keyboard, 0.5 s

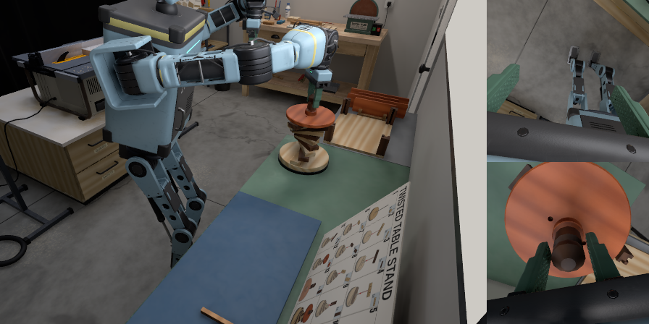R 259 433 1011, 0 100 0, -19 0 98, 43. L 49 336 1300, 1 100 0, -13 0 -99, 110. Base. Camera 687, 2 57 82, 100 -3 0

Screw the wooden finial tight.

R> e10 x42
